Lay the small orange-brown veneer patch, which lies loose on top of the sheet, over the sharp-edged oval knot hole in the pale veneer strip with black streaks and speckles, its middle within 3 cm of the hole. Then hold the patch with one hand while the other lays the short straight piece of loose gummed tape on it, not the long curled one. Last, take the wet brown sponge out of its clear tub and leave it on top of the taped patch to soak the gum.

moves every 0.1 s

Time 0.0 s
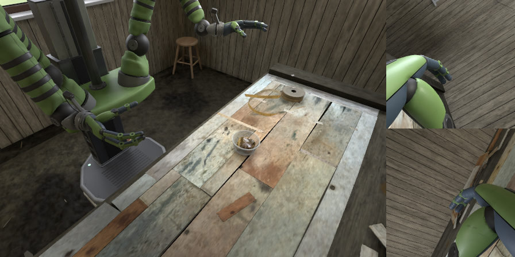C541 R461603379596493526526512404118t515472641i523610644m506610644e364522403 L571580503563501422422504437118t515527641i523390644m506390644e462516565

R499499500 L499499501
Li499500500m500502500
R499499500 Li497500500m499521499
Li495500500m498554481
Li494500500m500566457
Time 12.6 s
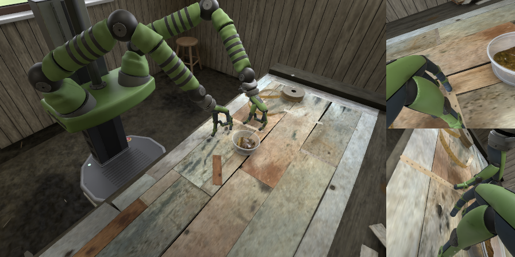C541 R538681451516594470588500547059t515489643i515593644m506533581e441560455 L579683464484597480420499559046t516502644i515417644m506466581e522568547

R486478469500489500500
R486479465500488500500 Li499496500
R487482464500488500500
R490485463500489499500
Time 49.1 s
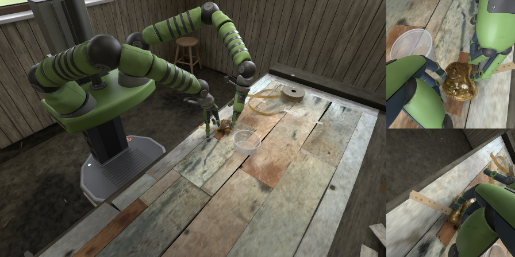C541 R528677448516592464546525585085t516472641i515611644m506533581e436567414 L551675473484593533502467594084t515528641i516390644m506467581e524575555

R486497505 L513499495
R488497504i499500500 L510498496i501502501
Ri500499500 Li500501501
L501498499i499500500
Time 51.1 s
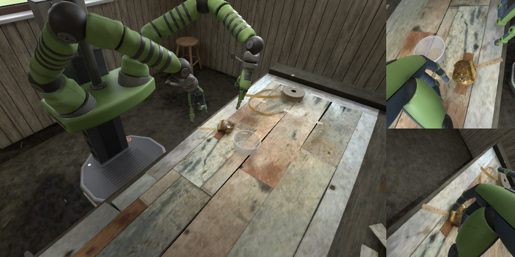C541 R510654447517592464547525585085t516472641i515610644m506533581e417543410 L558652484485593533502467594084t515528641i515390644m506467581e517563565

R478483492 L496485525
R486491495 L497492514
L498496507
hold
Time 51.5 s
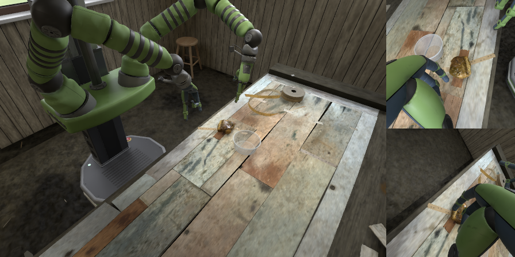C541 R503649444517592464547525585085t516472641i515610644m506533581e411540408 L557647492485593533503467594084t515528641i515390644m506467581e514560569

hold
hold
hold
hold
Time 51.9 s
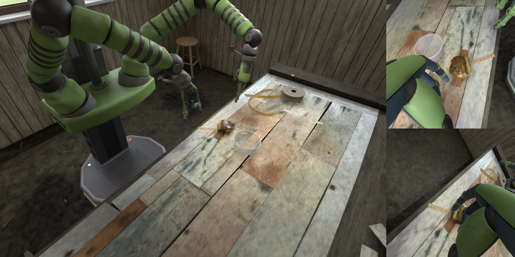C541 R503649444517592464546525585085t516472641i515610644m506533581e411540408 L557647493484593533503467594084t515528641i515390644m506467581e514560569

hold
hold
hold
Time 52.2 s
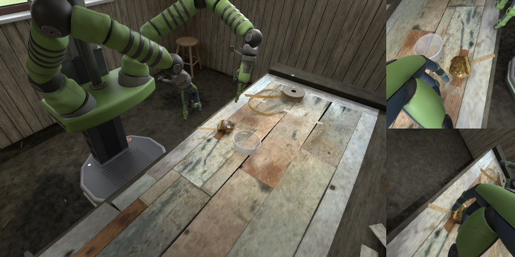C541 R503649444517592464546525585085t516472641i515610644m506533581e411540408 L557647493484593533503467594084t515528641i515390644m506467581e514560569

hold
hold
hold
hold
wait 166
done
